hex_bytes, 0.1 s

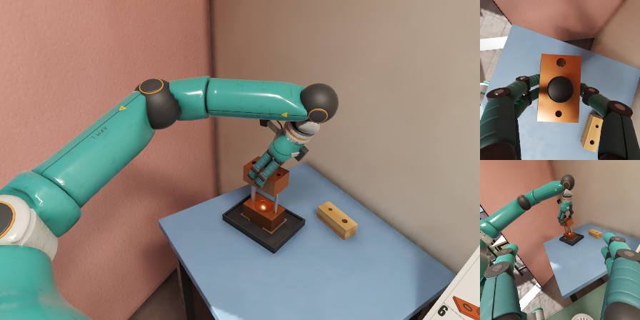R 157 383 180, -24 9 97, 94 26 21, 126, tips 0 -75 146, 12 74 147, -12 74 147. L 65 492 661, -34 89 30, 66 -1 75, 50, tips 0 33 145, 12 -34 146, -12 -34 146. Base. Camera 656, 0 57 82, 100 0 0

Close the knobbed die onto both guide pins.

8008008008008008000008008008008008008008008008007EC803836800800800B8E800800800800800800800800800800800800
